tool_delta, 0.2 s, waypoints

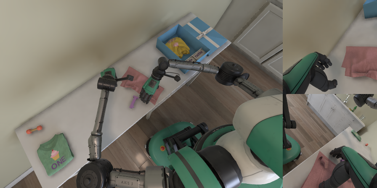R 63 744 261, -2 100 -4, -54 -5 -84, 95, tips 16 -8 123, 21 103 125, 4 102 126, -13 104 122, -28 101 104. L -150 671 327, 0 100 4, 25 4 -97, 46, tips 15 -16 125, 21 -77 126, 4 -78 125, -13 -78 122, -27 -80 109. Base. Camera 759, 1 94 34, 100 -1 0

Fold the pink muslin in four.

R500497501493500500495t501504502i500498500m500499500r500498500l500498501 L500500500500500500501t500500500i500500500m500500500r500500500l500499500 B500500500
